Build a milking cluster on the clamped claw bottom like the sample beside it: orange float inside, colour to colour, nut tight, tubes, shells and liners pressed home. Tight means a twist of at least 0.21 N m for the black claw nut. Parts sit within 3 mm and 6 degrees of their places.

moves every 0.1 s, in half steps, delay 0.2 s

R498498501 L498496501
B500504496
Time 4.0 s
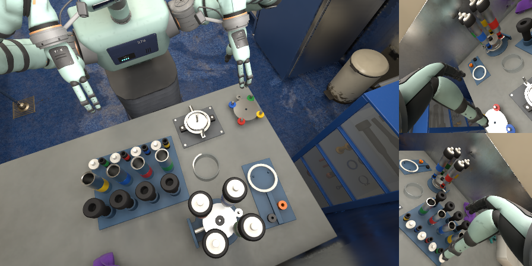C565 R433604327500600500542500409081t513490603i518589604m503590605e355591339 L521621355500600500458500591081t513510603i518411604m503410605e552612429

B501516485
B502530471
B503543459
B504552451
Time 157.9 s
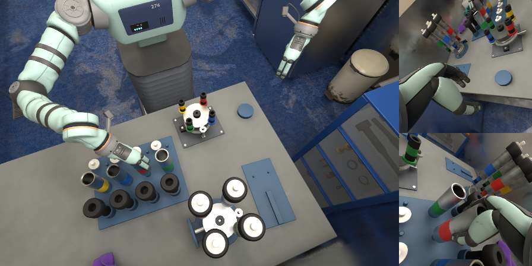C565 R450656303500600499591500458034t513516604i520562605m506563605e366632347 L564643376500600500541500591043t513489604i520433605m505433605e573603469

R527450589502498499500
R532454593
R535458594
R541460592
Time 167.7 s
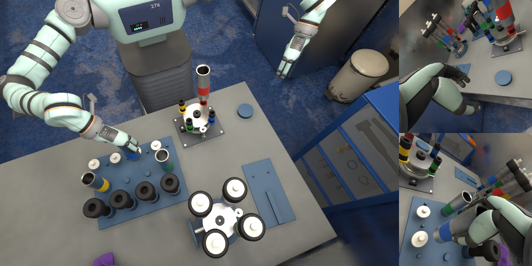C565 R446649318500600499594500467034t512516604i521561605m505563605e359630350 L564643376500600500541500591043t513489604i520433605m505433605e573603469

R572456571e558480476
R576458566
R580460561
R584464556
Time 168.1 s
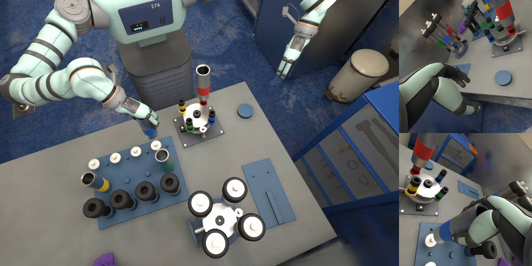C565 R460641331500600500594500467034t512516604i521561605m505563605e370624345 L564643376500600500541500591043t513489604i520433605m505433605e573603469

R589466548
R594468541
R597472532
R599478523e603490507
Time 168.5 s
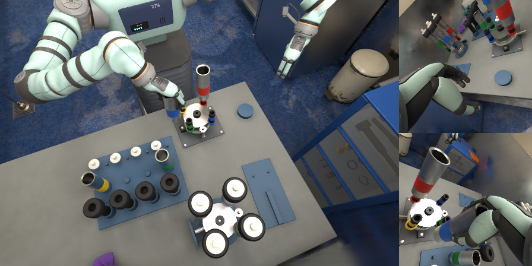C565 R480635342500600500594500467034t512516604i521561605m505563605e390617342 L565643376500600500541500591043t513489604i520433605m505433605e573603469

R593490513
R583502505
R557514497
R528522496
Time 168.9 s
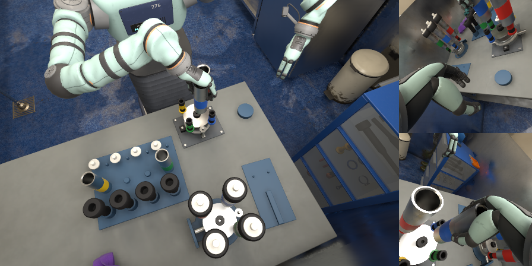C565 R503633345499600500594501467034t512516604i521562605m505563605e410615345 L565643376500600500541500591043t513489604i520433605m505433605e573603469

R508516497
hold
hold
hold
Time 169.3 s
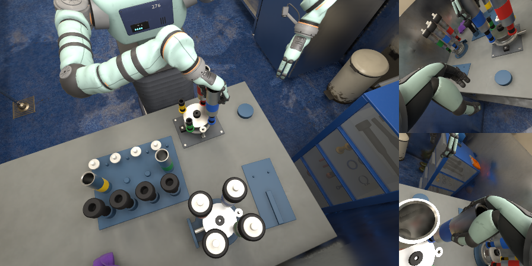C565 R506637344500600500594500467034t512516604i521561605m505563605e414617346 L564643376500600500541500591043t513489604i520433605m505433605e573603469

hold
hold
hold
R496494500
Rt504526492i497486496
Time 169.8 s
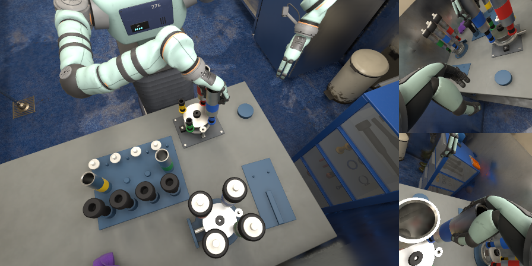C565 R506637344500600500594500467034t512516604i521561605m505563605e414617346 L565643376500600500541500591043t513489604i520433605m505433605e573603469

hold
hold
R497498502
R495502503499500498500
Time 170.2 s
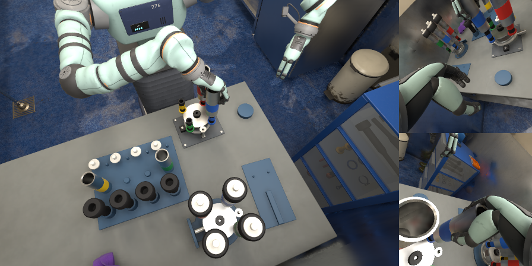C565 R506637344500600500594500467034t514516604i519562605m505562605e414617346 L565643376500600500541500591043t513489604i520433605m505433605e573603469

R495514503
R497524502t501526493
R498516501
R497502502
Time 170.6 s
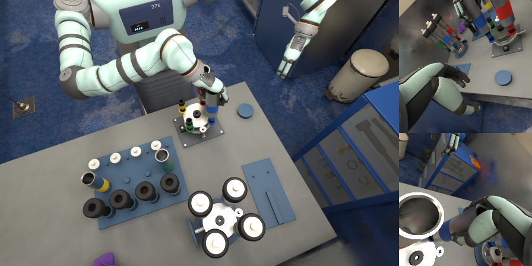C565 R506640344501600499594499467034t514516604i519562605m505562605e413620345 L565643376500600500541500591043t513489604i520433605m505433605e573603469

R497498502
hold
R497500502
R497508502t500527492i499486497
R496520500
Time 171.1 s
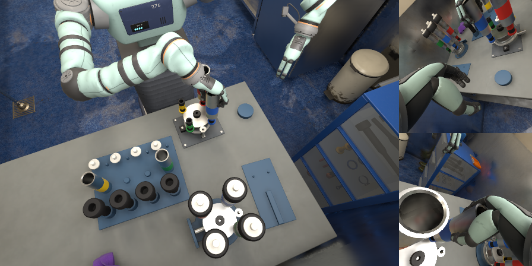C565 R506641345501600499594499467034t514516604i519562605m505562605e413620345 L565643376500600500541500591043t513489604i520433605m505433605e573603469

R496530500
R497536499t502526492
R499534498
R496528498
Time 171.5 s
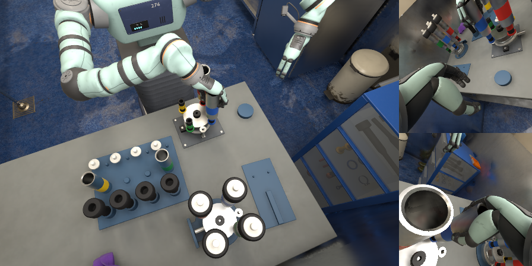C565 R506643345502600499594498467033t513517604i520562605m505563604e412622345 L564643377500600500541500591043t513489604i520433605m505433605e573604469

R496528498501500502500
hold
R496526498t502520495i499490498m500490498
R496512498t500507499i500496500m500496500
R496500498t500499500i500501500m500501500
R496498498t500499500i500501500m500501500
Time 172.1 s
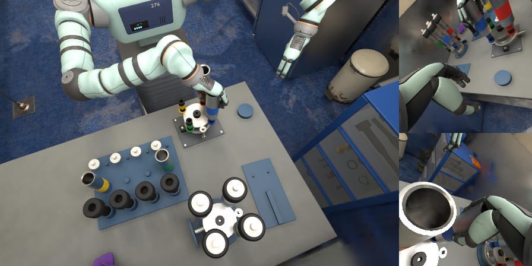C565 R506643345502600499594498467034t513516604i520562605m505564605e412622345 L564643376500600500541500591043t513489604i520433605m505433605e573604469

R496500500t500499500i499502500m500502500
Rt500499500i499502500m500502500
R496494500t500494500i500506500m500506500
R496472500t499487500i500512499m500511500
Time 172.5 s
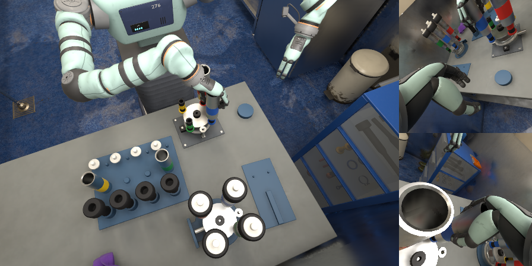C565 R506643345502600499594498467039t513514604i520565605m505566605e412622345 L565643376500600500541500591043t513489604i520433605m505433605e573604469

R496446500t499482500i500518499m500514501
R497424502t500488500i500512500m500509501
R494416501t500496500i500504500
R480432494i500498500
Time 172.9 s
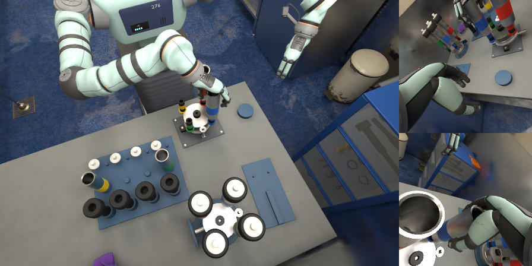C565 R506633344501600499594499467070t512498604i520582605m505579606e413615346 L564643376500600500541500591043t513489604i520433605m505433605e573603469

R463452483t500502500
R439474467500498500500
R418488452
R406498448500498500500
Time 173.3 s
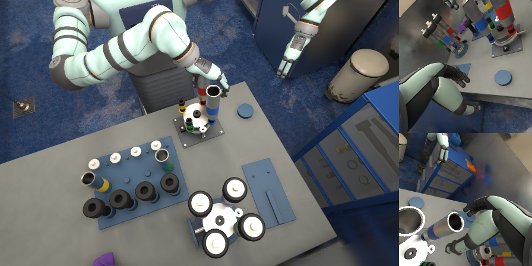C565 R498622340501600499594498467068t512499604i520580605m505580606e408609345 L565643376500600500541500591043t513489604i520433605m505433605e573603469

R404504447500496500500e425528490
R405510446e430532494
R407514445501498502500
R405518446
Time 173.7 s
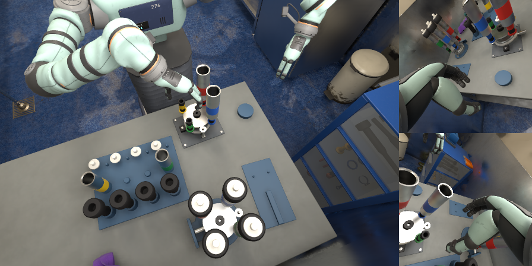C565 R478623328502600499595498469068t512499604i520580605m505580606e390614342 L564643376500600500541500591043t513489604i520433605m505433605e573603469

R406520448501498502500
R406520448501496502500
R407522445
R408526446
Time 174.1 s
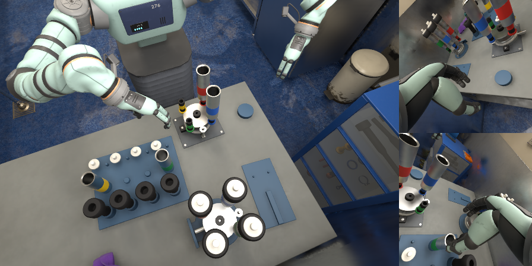C565 R460627317501600500596499471068t512499604i520580605m505580606e374619344 L564643376500600500541500591043t513489604i520433605m505433605e573603469

R409528448499498503500
R409530448
R410532450500498500500
R412536449500496500500
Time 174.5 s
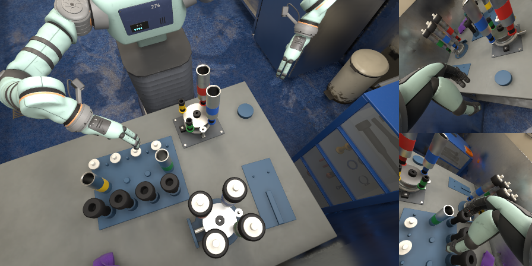C565 R440633305501600500596499473068t512499604i520580605m505580606e363623347 L564643376500600500541500591043t513489604i520433605m505433605e573603469

R415542449e485526509
R423548456e492528505
R435550463499498503500
R457548477
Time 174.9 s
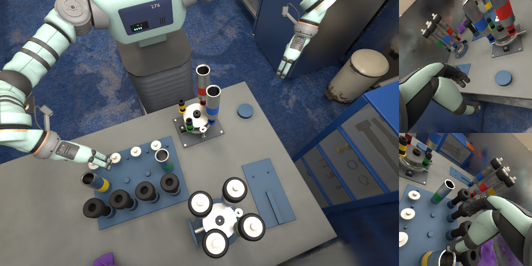C565 R421643293501600500597499475068t512499604i520580605m505580606e357629350 L564643376500600500541500591043t513489604i520433605m505433605e573603469

R480542491
R492522498
R498504501
hold
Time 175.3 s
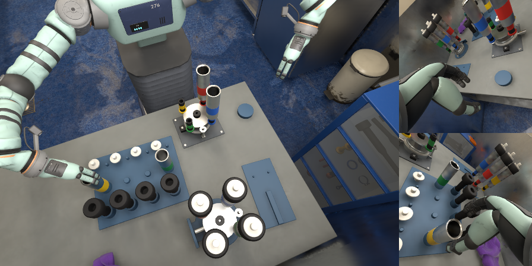C565 R413653288500600500597500476068t512499604i520580605m505580606e356633351 L564643376500600500541500591043t513489604i520433605m505433605e573603469

hold
hold
hold
hold
R500496504
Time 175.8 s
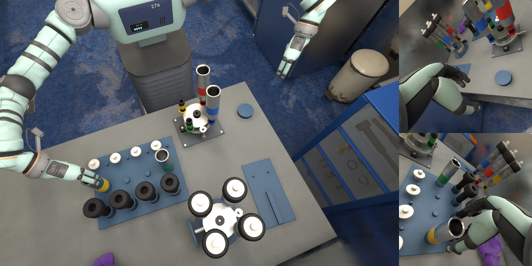C565 R413653288500600500597500475068t512499604i520580605m505580606e356633351 L564643376500600500541500591043t513489604i520433605m505433605e573603469

hold
hold
hold
R498518501t500506500i500493500m500496499
R498540501
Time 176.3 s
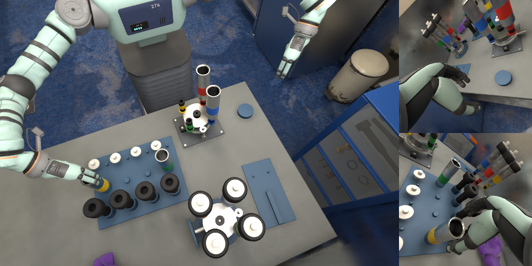C565 R413654288500600500597500475068t512499604i520579605m505580606e356633351 L564643376500600500541500591043t513489604i520433605m505433605e573603469

R499556503t500506500i500493500m500495500
R499564503t500506500i500494500m500495500
R499554503t500505500i500494500m501495500
R498536501t500505500i500494500m501495500
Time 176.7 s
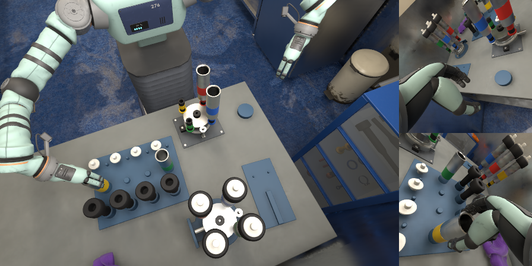C565 R413665288500600500597500475054t513506604i520571605m505574605e356639353 L564643376500600500541500591043t513489604i520433605m505433605e573603469

R501518502t500505500i500495500m500495500
R499504503t500505500i500495500m500495500
Rt500499500i500495500m500495500
Rt500498500i500499500m500495500
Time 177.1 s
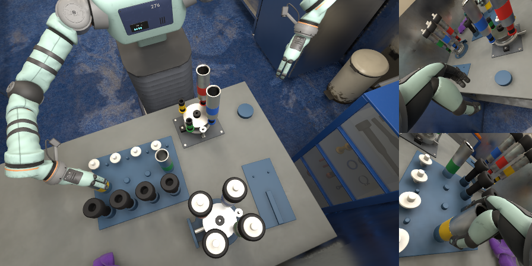C565 R413671288500600500597500475042t513512604i520564605m505568605e356642353 L564643376500600500541500591043t513489604i520433605m505433605e573603469

Ri500501500m500495500
Rm500495500
Rt500501500m499500500
Rt501512499i499495500m500496499
Rt502522496i499490498m500491497
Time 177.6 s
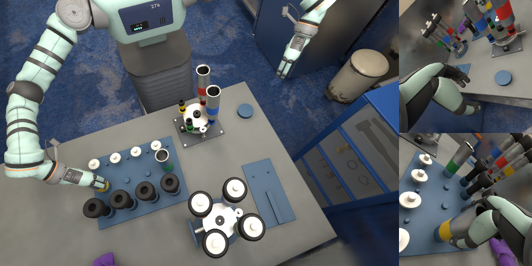C565 R413671288500600500597500475041t512510604i520565605m505563605e356642353 L564643376500600500541500591043t513489604i520433605m505433605e573603469

Rt502527493i499486497m500487495
Rt501517497i499491498m500490497
R499494503t500515497
R499478503m500491498
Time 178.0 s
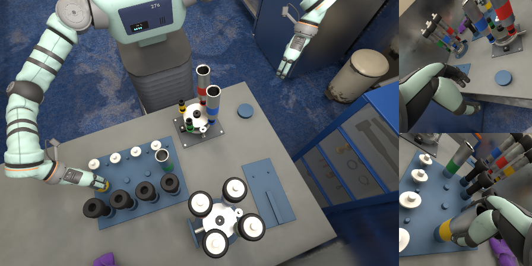C565 R413671288500600500597500475035t513515604i520562605m506562605e356642354 L564643376500600500541500591043t513489604i520433605m505433605e573603469

R503458505
R513444518499502498500t501519496i499490498m499490497
R527436533499504498500t501521495i499489498m499488496
R544434548500504500500t502524494i499488498m499487496
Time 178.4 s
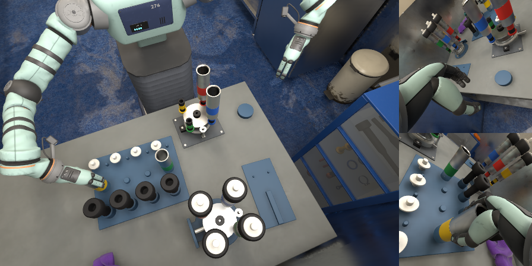C565 R415664289500600500597500475035t513515604i520562605m505562605e355639353 L564643376500600500541500591043t513489604i520433605m505433605e573603469

R559438560500504500500
R565444568500504500500t502527493i499485497m500485495
R568450571502504499500
R566452572502506499500
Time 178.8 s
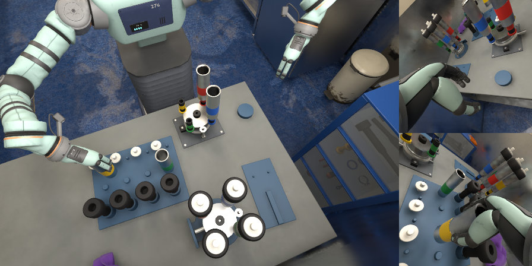C565 R427651302500600499596500472034t512515604i520561605m505562605e354633353 L564643376500600500541500591043t513489604i520433605m505433605e573603469

R567456574502506499500
R569458573502504499500
R571460573500504500500
R571464573500506500500
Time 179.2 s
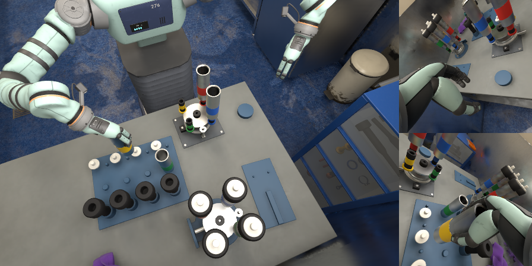C565 R444641319500600500594500467034t512515604i521561605m505562605e358627350 L564643376500600500541500591043t513489604i520433605m505433605e573603469

R570466574501506497500e553482479
R570468574501504497500
R571472576502504499500
R571476576502506499500
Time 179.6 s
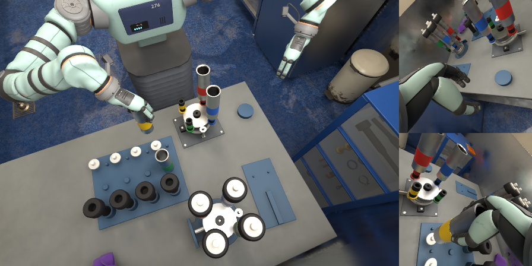C565 R458636334500600500593500464034t512515604i521561605m505562605e369621345 L564643376500600500541500591043t513489604i520433605m505433605e573603469

R570480574
R565490570499504498500
R556502564
R537514545502502499500
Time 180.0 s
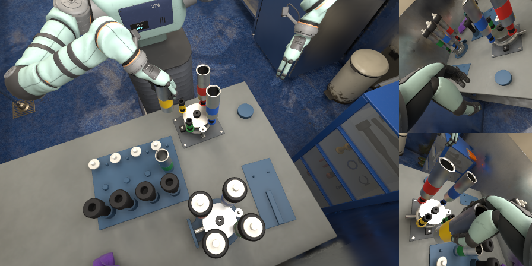C565 R473633350500600500592500460034t512515604i521561605m505562605e384614343 L565643376500600500541500591043t513489604i520433605m505433605e573603469

R519520523502502499500e527520498
R505514508
R498502504t504527492i497486496
hold
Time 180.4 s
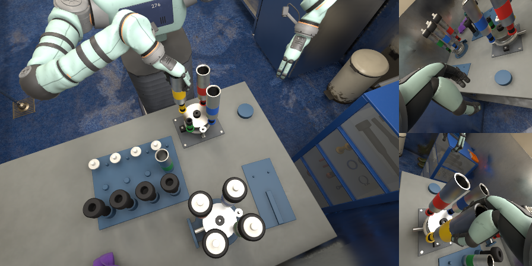C565 R479637356500600500591500459034t512515604i521561605m505562605e391615342 L564643376500600500541500591043t513489604i520433605m505433605e573603469

hold
hold
hold
R496496500
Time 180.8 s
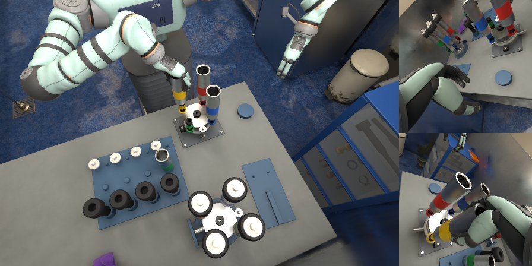C565 R479637356500600500591500459034t513515604i520561605m505562605e391615342 L565643376500600500541500591043t513489604i520433605m505433605e573603469

hold
R496496500
hold
hold
R498496501t501527492
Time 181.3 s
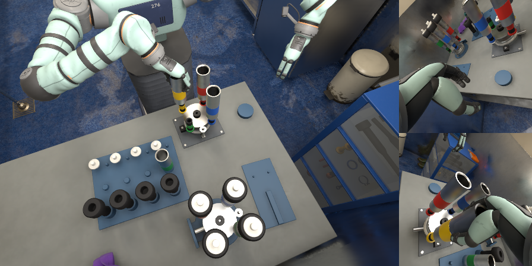C565 R479637356500600500591500459034t513515604i520561605m505562605e390615342 L565643376500600500541500591043t513489604i520433605m505433605e573603469

R499500503
R499514503
R497524502
R497516502
hold
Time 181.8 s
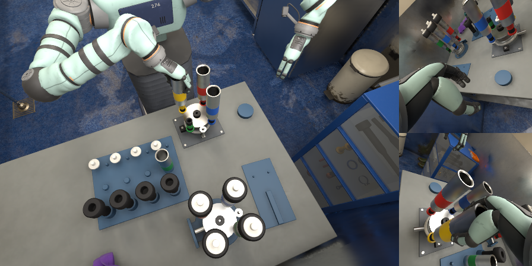C565 R479640356500600500591500459034t513515604i520561605m505562605e390618342 L565643376500600500541500591043t513489604i520433605m505433605e573603469

hold
R497508502
R498520501
R496528500
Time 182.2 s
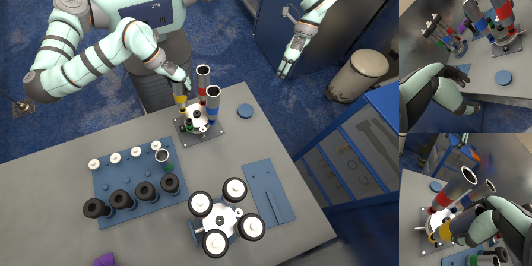C565 R479641356500600500591500459034t513515604i520561605m505562605e390619342 L565643376500600500541500591043t513489604i520433605m505433605e573603469

R497536499
R497534499
hold
hold
